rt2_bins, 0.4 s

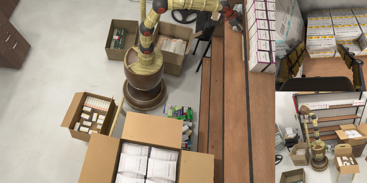R 745 94 1171, 78 -4 -63, -4 -100 1, 88. Base. Camera 212 -1007 2323, -12 39 -91, 98 18 -5

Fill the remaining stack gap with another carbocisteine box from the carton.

0 78 109 144 128 113 130 86 128 128 128
